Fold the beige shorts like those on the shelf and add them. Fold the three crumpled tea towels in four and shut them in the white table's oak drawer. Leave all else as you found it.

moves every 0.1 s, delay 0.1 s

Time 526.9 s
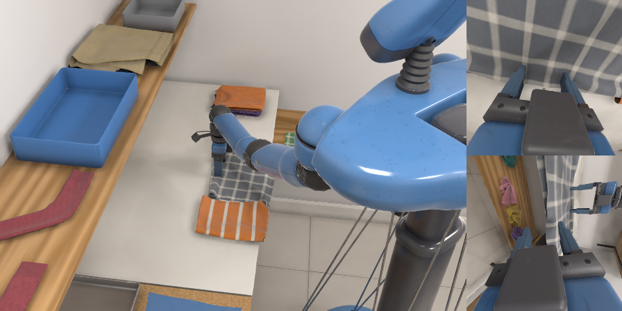C538 R551833651411545499455411499055e638803579 L493832653500600500487500401072e524760581

hold
L500503499500500500490
L500503499500500500490
L500503499499500500490
L500503499499500499490
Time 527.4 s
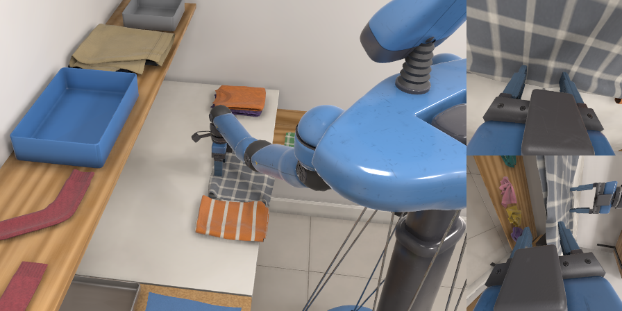C538 R551833651411545499455411499055e638803579 L493832653500600500487500401063e524760580

L501502499500500499493
hold
hold
hold
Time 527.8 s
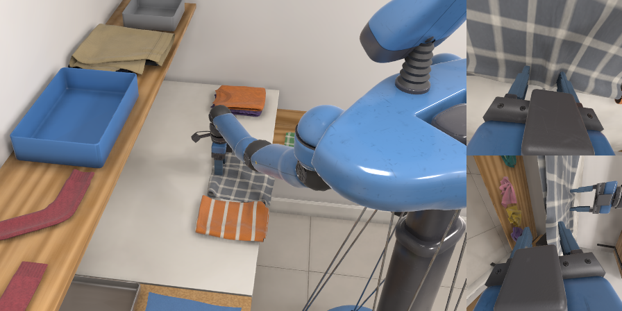C538 R551833651411545499455411499055e638803579 L493832653500600500487500401056e524760580

L500503499500500500490
L500503499500500500490
L500503499499500500497
hold
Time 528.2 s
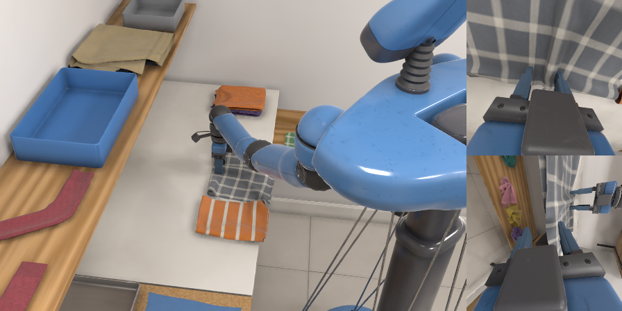C538 R551833651411545499455411499055e638803579 L493832653500600500487500401043e524760581

hold
L500503499500500500490
L500503499500500500490
L500503499500500500495
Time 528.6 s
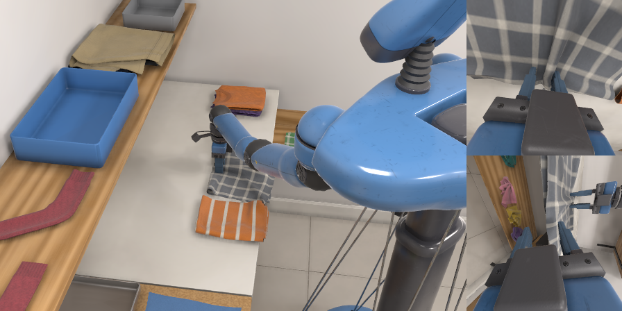C538 R551833651411545499455411499055e638803579 L493832653500600500486500401034e524760581

hold
hold
L500503499500500499490
L500503499500500499490
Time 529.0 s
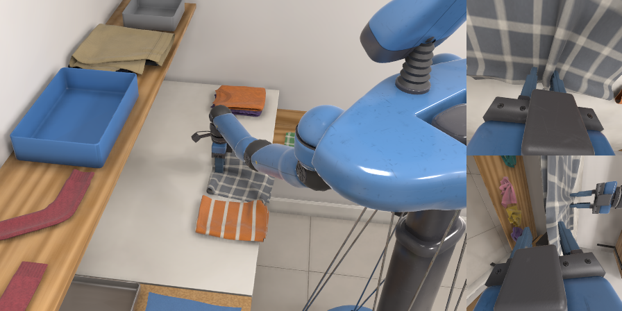C538 R551833651411545499455411499055e638803579 L493832653500600500486500401022e524760581

L500503499500500500494
hold
hold
hold
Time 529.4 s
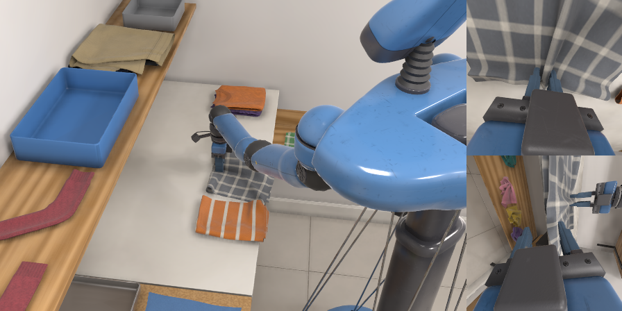C538 R551833651411545499455411499055e638803579 L493832653500600501486501401020e524760580

hold
hold
L501503499499500500493
L501503499499500500493
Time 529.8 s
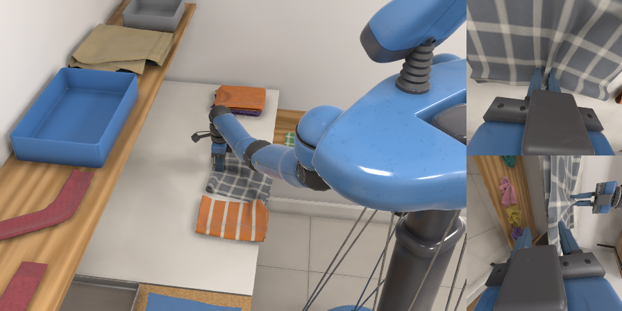C538 R551833651411545499455411499055e638803579 L493832653500600500486500401008e524760580

hold
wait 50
L501501499
L501500499
L502498499
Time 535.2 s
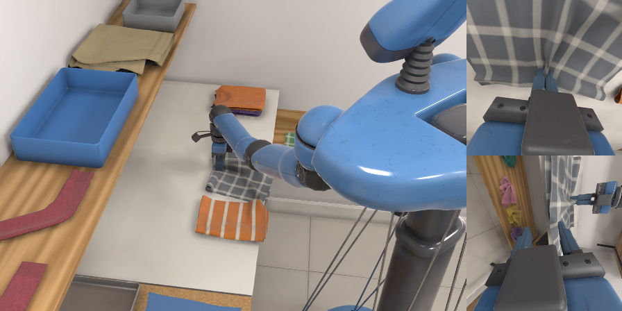C538 R551833651411545499455411499055e638803579 L493832653500600500486500401006e524760581

R500500500500500500503 L503496499
R499500500 L505496499500500500495
R498500500500500500504 L505497500
R498500500 L506499500
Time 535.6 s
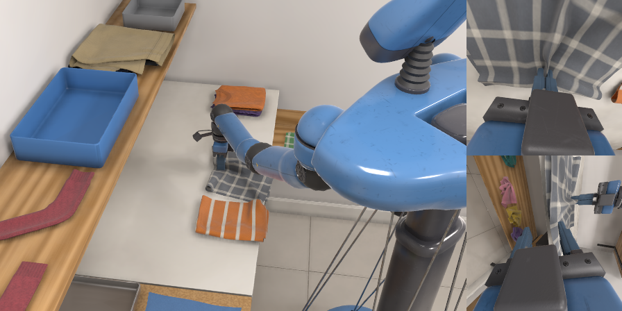C538 R550833651411545499455411500059e638803580 L495831653500600500486500401006e525762579

R497500501 L506500499
R497500501 L506500499
R498500501 L504500499
hold
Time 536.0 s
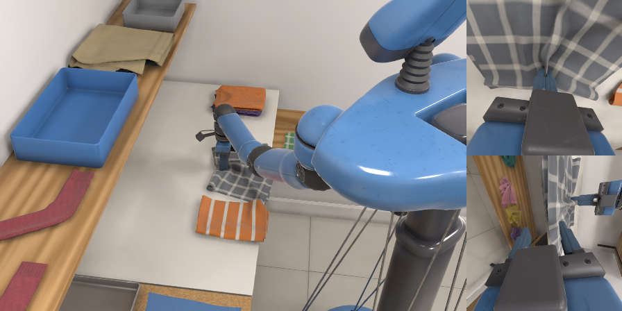C538 R549834652411546499454411500059e638803580 L497831652500600500486500401004e527764579

hold
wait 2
R497501500
R493502500
R489503499
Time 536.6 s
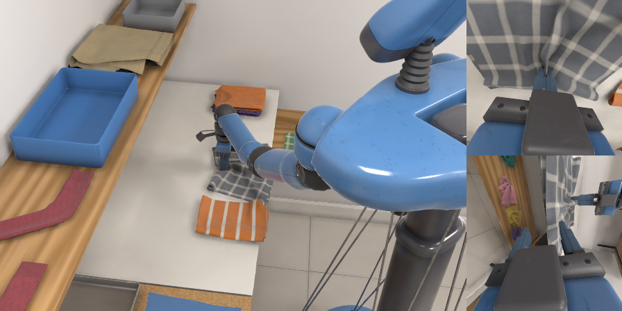C538 R549834652411545499455411500059e638803581 L497831652500600500486500401004e527765579

R487503499
R485502500
R484501499
R484499500
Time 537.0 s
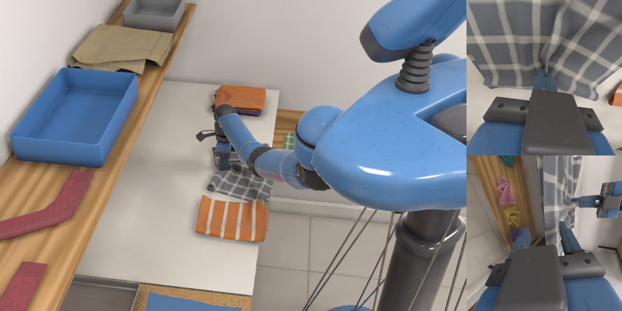C538 R543835651411546499454411500059e636803583 L497831652500600500486500401004e527765579

R485498499
R489498499
R492498499500500500491
R497496500
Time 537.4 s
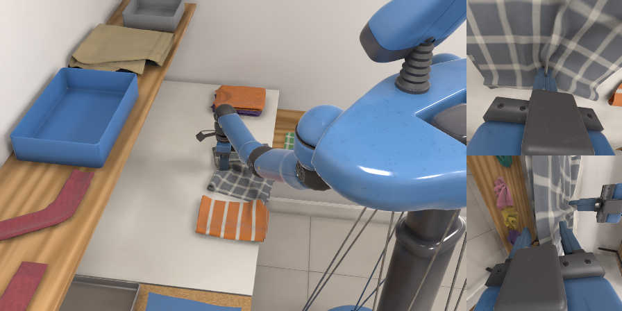C538 R537835651411546499454411499059e634802585 L497831652500600500486500401004e527765579

R501495500500500500481
R502494500
R502494500500500500478
R503494499
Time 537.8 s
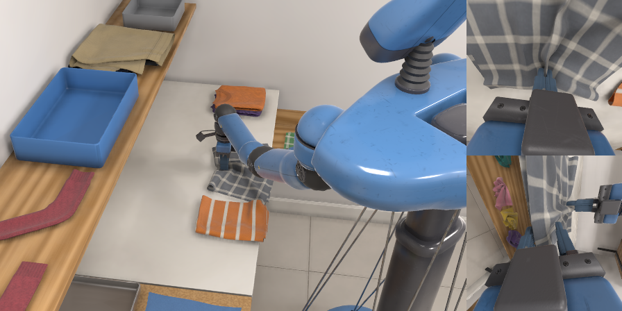C538 R536833651411546499454411500040e633802585 L497831652500600500486500401004e527765579

R502493499500500501492
R502493500
R501494500500500500496
R500495500
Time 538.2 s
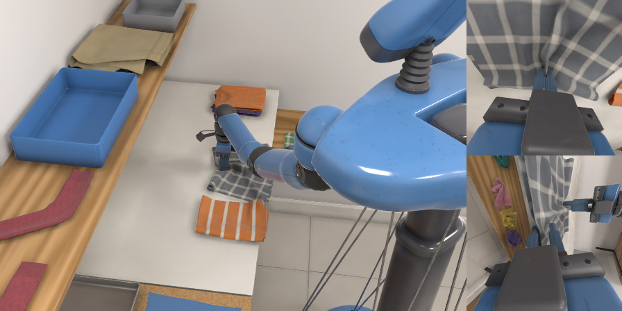C538 R537830651411545499455411500022e634803585 L497831652500600500486500401004e527765579

R499495500
hold
hold
hold
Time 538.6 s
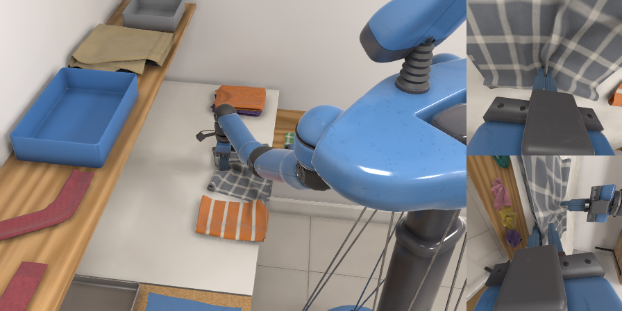C538 R537828651411545499455411500018e634803585 L497831652500600500486500401004e527765579

hold
R497500500500500500496
R495500500
R496501499
R497501499
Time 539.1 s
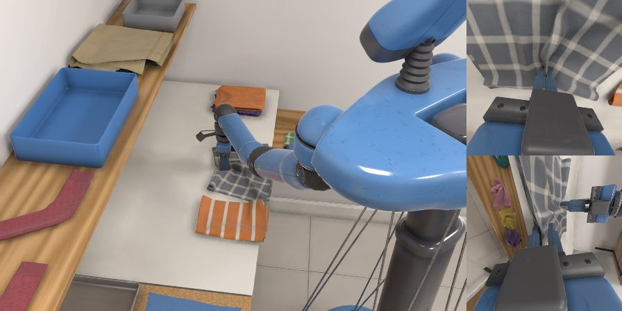C538 R536829651411545499455411500014e633802585 L497831652500600500486500401004e527765579

R499501500
hold
hold
R500499500500500500486
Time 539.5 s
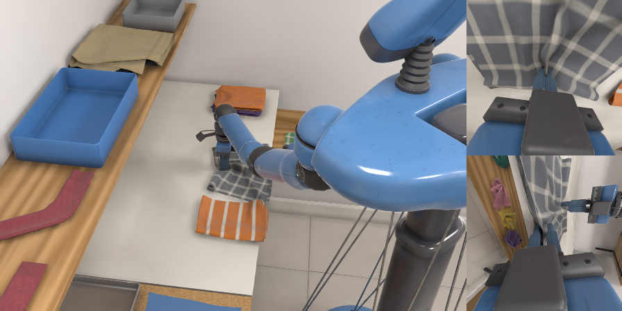C538 R535829651411545499455411500014e633802586 L497831652500600500486500401004e527765579

hold
hold
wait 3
R501496499499501500500 L498496500
R501491498498501499500 L496492499
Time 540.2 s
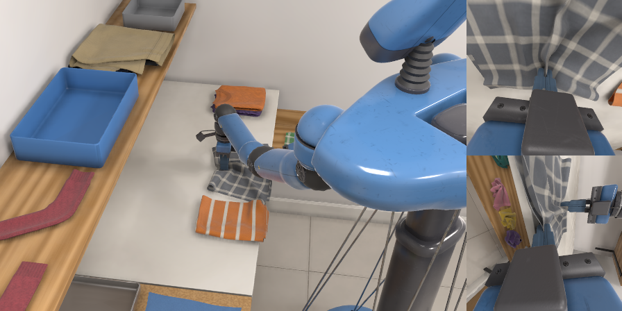C538 R535829651411545499455411500003e633802586 L497831652500600500486500401004e527765579

R502485497497502498500 L493487497
R502481495495502498500 L492483495
R502479493494503498500 L492481494501500500500
R501478492493504498500 L494481493502500499500
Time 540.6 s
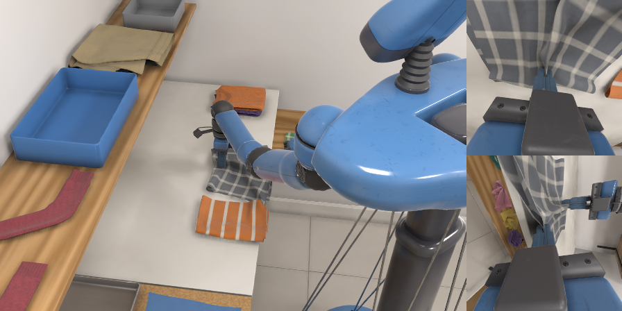C538 R536822650412548499452412507003e634803584 L494824651500600500486500401004e525766577

R500478490492505499500 L495481491504500499500
R500479488491506499500 L496480490507500499500
R499480486490506499500 L498481488508499499500
R499480484491507499500 L498481487508499499500
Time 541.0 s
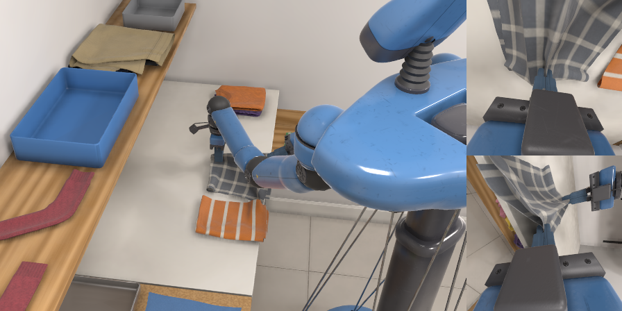C538 R536814646413549500452415519003e634803583 L492817648501600507486507401004e525771572

R499480483491507499500 L497483485508500499500
R499481483490506499500 L498484485508500499500
R499483483491505499500 L498485485510500499500
R499484482492505499500 L498485485511500498500
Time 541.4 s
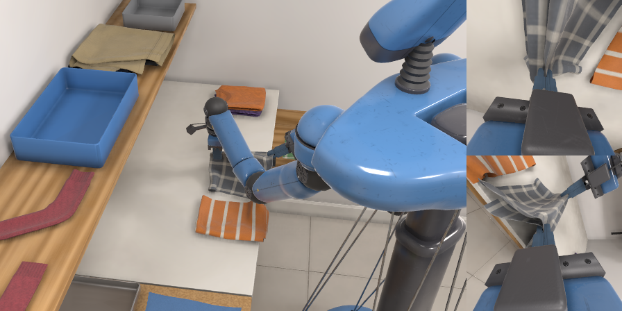C538 R535805639414551502453419536003e635803580 L491809641502598519487519403004e525779564

R498484481493504499500 L498486484512500498500
R498484481493504499500 L498486483513500499500
R498485481493504500500 L498487483512500499500
R499487483494503500500 L498489485511500498500
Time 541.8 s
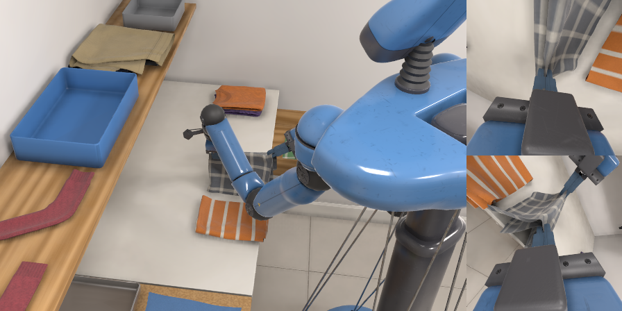C538 R535798631415552502455425548003e636803579 L490803634505593537488537408004e526786554

R499491487496502499500 L499492488509500498500
R499494490497502499500 L500495491506500499500
R500496495 L500497496503500500500
hold
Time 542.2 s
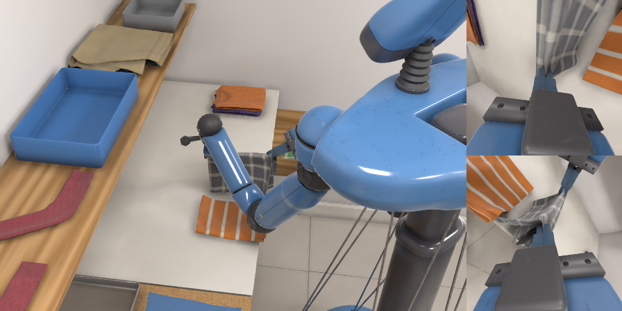C538 R534794624415553502457429555003e636803578 L489799628507587549489550414004e527791546

hold
R500500500
hold
hold
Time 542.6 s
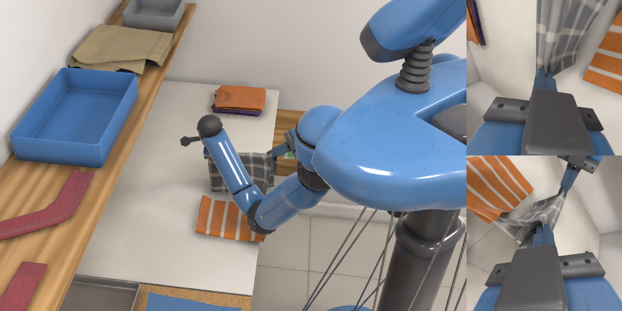C538 R534794624415553502457429555003e636803578 L490799629507587549488550414004e527791546

hold
hold
hold
hold
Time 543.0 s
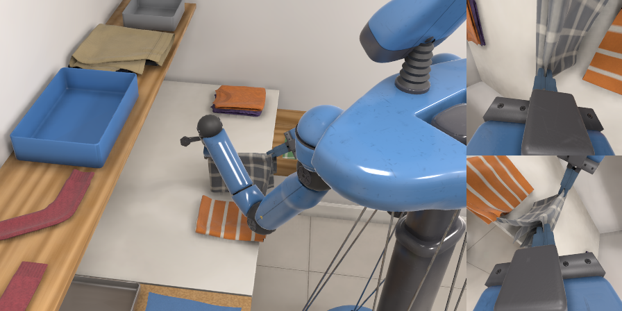C538 R534794624415553502457429555003e636803578 L490799629507587549489550414004e527791546

hold
hold
hold
hold
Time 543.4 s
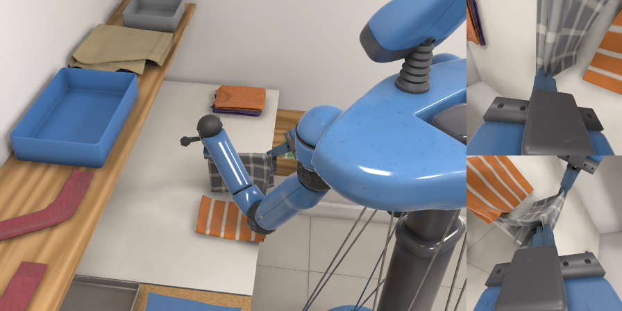C538 R534794624415553502457429555003e636803578 L490799629507587549489550414004e527791546

hold
hold
hold
hold
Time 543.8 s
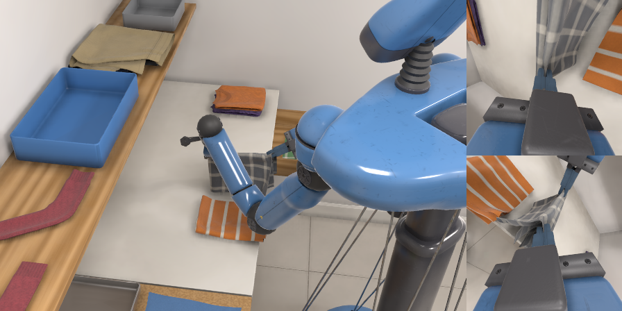C538 R534794624415553502457429555003e636803578 L490799629507587549489550414004e527791546

hold
hold
hold
hold
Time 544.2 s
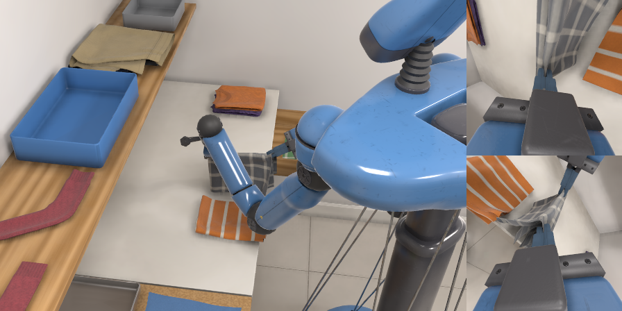C538 R534794624415553502457429555003e636803578 L490799629507587549489550414004e527791546

hold
hold
hold
R500499498 L499499498503500500500
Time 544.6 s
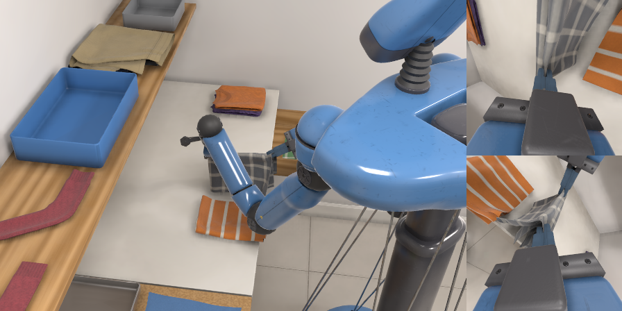C538 R534794624415553502457429555003e636803578 L490799629507587549489550414004e527791546

R500498496499501500500 L499498496505500500500
R500497494 L499496494507500499500
R500496491499501500500 L499495492509500499500
R499496489498501500500 L499495491511500499500
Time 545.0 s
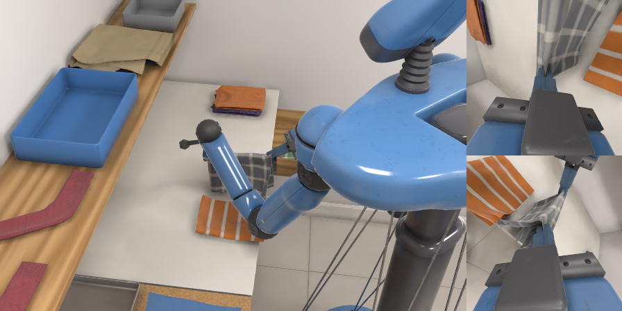C538 R533793622415553503458429557003e637803577 L489798626508581558489558419004e528793541

R499496489 L499496490512500498500
R499497489 L499497489513500498500
R499498488 L499497489513500499500
R499499487 L499498489512500499500
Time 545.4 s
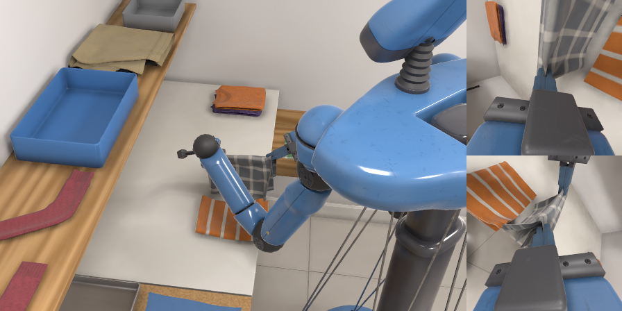C538 R533792617415553503458430558003e638803576 L489796622509571570490571430004e530797534

R499499486500499500500 L499499489512500498500
R499499487501499500500 L499499490511500498500
R499499488501499500500 L499500491510500499500
R499500491501499500500 L499501492508500499500
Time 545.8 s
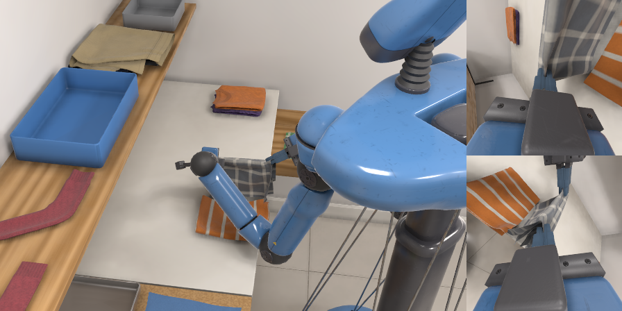C538 R532791611415553502457429556003e640803575 L488796617511556582492583444004e536800524

R499500494 L499501494506499499500
hold
L500500500501500500500
hold
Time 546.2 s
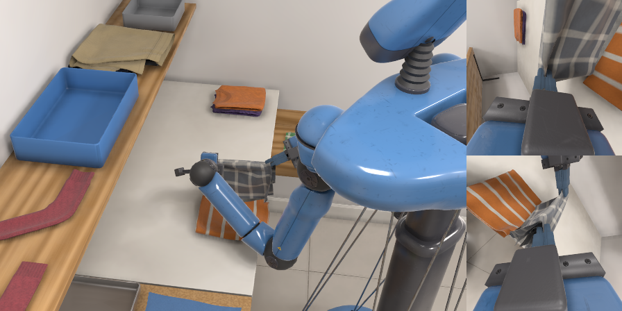C538 R532791609415553502457429556003e640803574 L488796616511552585493586449004e538801522

hold
hold
hold
hold
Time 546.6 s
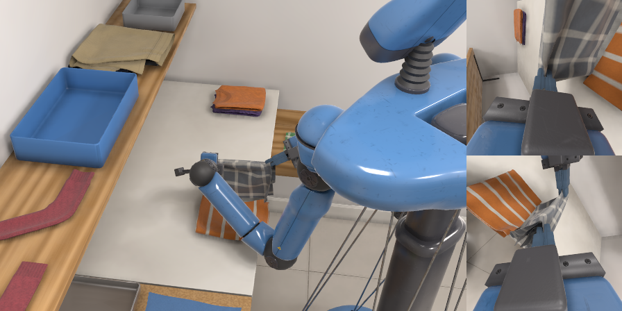C538 R532791609415553502457429556003e640804574 L488796616512552585493586449004e538801522

hold
hold
hold
hold
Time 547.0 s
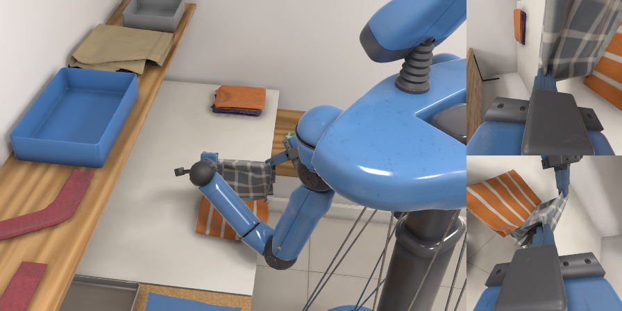C538 R532791610415553502457429556003e640804574 L488796616512552585493586449004e538801522

hold
R500500496501500500500 L499500496
R499501491502499501500 L499502492
R499503487503498501500 L498503488
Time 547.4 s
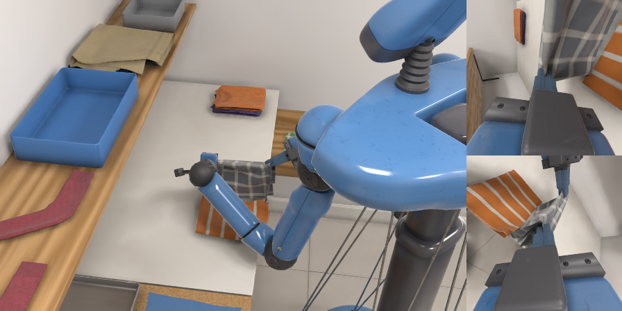C538 R531792608415552502457428554003e641804574 L488797614511552585493586449004e539801521

R498504483504497501500 L498503485
R497504481505497501500 L497503483
R498505479506497501500 L497504482
R498506479506496501500 L497504481
